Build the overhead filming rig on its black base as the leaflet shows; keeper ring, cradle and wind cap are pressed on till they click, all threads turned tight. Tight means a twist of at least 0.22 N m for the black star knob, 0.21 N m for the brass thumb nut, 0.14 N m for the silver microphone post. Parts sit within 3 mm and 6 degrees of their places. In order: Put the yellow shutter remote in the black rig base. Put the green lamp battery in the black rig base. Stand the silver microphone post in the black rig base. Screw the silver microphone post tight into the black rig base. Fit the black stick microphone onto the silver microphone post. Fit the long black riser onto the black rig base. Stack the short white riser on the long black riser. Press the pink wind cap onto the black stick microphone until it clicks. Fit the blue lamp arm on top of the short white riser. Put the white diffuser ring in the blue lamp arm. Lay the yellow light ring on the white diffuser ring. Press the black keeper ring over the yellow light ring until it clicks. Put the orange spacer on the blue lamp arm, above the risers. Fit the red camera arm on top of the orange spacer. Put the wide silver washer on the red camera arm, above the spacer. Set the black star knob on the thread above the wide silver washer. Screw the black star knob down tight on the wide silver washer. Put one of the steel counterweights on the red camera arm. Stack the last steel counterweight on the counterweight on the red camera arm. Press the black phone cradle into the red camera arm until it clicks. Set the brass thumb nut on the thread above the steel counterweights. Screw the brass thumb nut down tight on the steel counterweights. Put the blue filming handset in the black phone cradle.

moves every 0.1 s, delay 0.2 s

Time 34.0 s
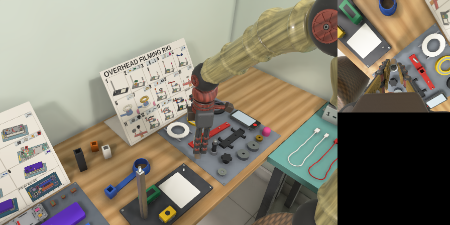C540 R526677417500600500486500599023e567539348

R482495484500470501500
R484499485500477501500
R486505487499485500500
R491510492
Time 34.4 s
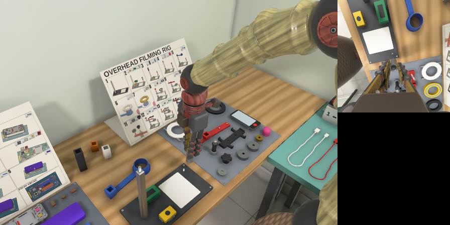C540 R518674410500600500443500582023e566538345

R497513497500498501500
R501509500500500501500
hold
hold
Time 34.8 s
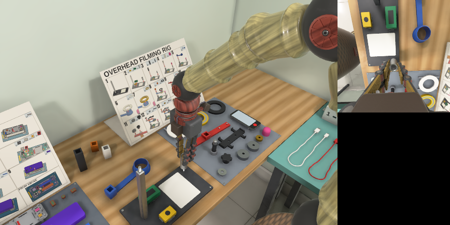C540 R513678407501600500433501574023e563539346

hold
hold
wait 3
R501501500
R501505501
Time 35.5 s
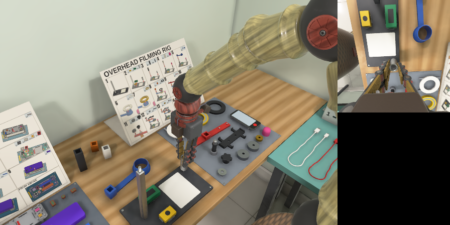C540 R513679407500600500433500574023e563539346

R501507501
R501506500
R501503499
R501501500
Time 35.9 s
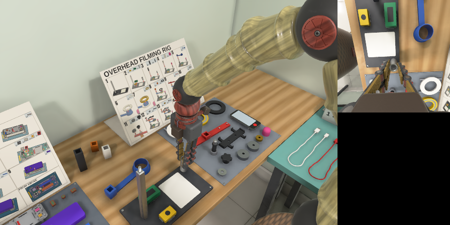C540 R514682407501600499433501574023e562540348

hold
hold
R501500500501523501500
R501501500501546501500
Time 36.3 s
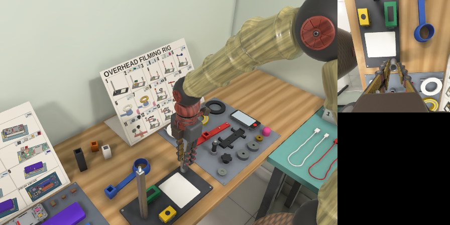C540 R514682407500600499433501574023e561540348

R500501500500559500500
R500500500500559500500
R500500500500560501500
R500500500500560501500
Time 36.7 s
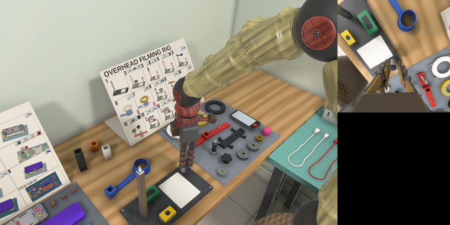C540 R514682407500600500486500599023e561540348

R500500500500561501500
R500500500500560500500
R500500501500560500500
R500500501500560501500
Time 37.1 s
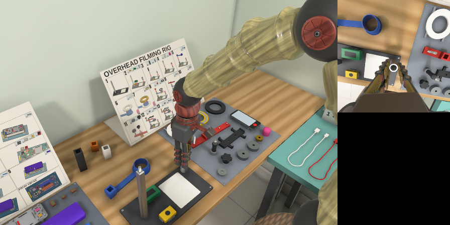C540 R514682407500600500563500578023e561540348

R500500501500561501500
R500500501500561501500
R500500501500560500500
R500500501500560500500
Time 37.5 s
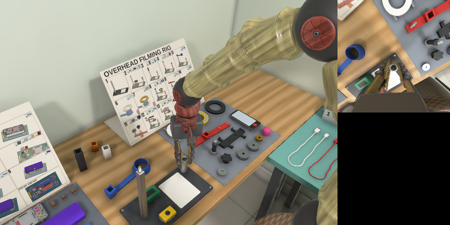C540 R514682407500600499599500517023e561540348

R500500501501560500500
R501500501501560500500
R501500501501560501500
R501500501500561501500
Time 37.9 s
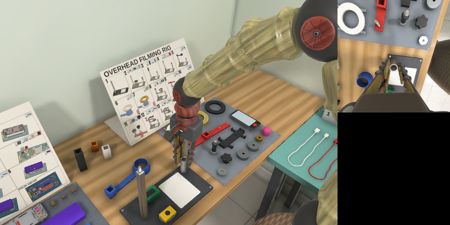C540 R514682407500600499580499439023e561540348

R501500501500561500500
R501500501500560500500
R501500501500560500500
R501500501501556500500
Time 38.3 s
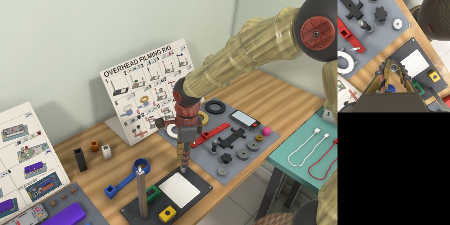C540 R514682407500600499499499400023e561540348

R501500501501537500500
R501500501500516500500
hold
hold
